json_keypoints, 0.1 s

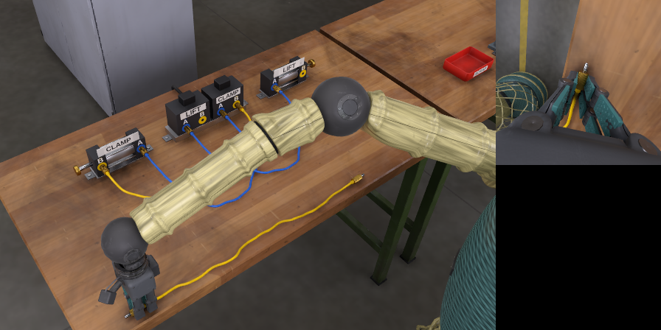R 757 377 18, -1 0 -100, 91 -42 -1, 15. Camera 274 788 1069, 33 -61 -72, -87 -49 1
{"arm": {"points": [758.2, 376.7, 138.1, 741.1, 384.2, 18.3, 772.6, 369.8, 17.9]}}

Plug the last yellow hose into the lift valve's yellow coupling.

{"arm": {"points": [757.7, 377.7, 136.2, 746.6, 382.0, 16.4, 764.8, 373.7, 16.1]}}
